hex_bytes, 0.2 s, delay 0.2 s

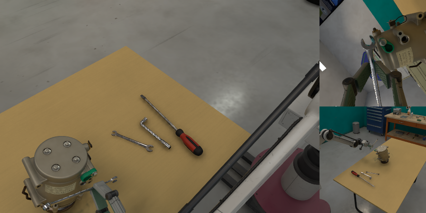R -138 613 277, -59 -9 80, -43 88 -22, 11. Camera 1580, 1 76 65, 100 -1 0

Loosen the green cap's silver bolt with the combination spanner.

80480580280980880AF54
